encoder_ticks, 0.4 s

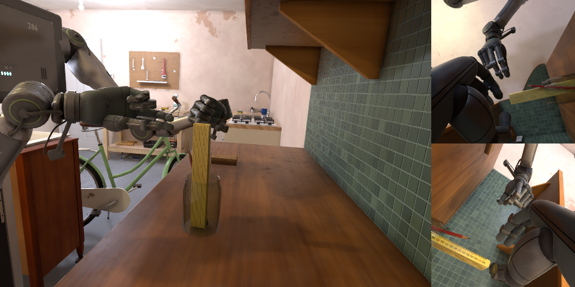R joints 9 2 134 33 -60 -104, 624 -172 232, 99 -11 -8, 11 99 2, 39, tips 18 27 148, 28 84 150, 8 84 149, -12 48 78, -26 46 71. L joints 42 9 71 101 -86 -141, 714 6 207, 48 -86 -18, 82 52 -26, 14, tips 21 -33 128, 20 -78 130, 8 -52 88, -11 -48 78, -25 -47 71. Torso joints 868. Camera 811 -698 310, -12 97 -21, 99 13 5
2150,2072,3575,2429,1369,865,39,18,27,148,28,84,150,8,84,149,-12,48,78,-26,46,71,2522,2154,2855,3198,1064,443,14,21,-33,128,20,-78,130,8,-52,88,-11,-48,78,-25,-47,71,868

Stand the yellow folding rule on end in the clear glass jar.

done
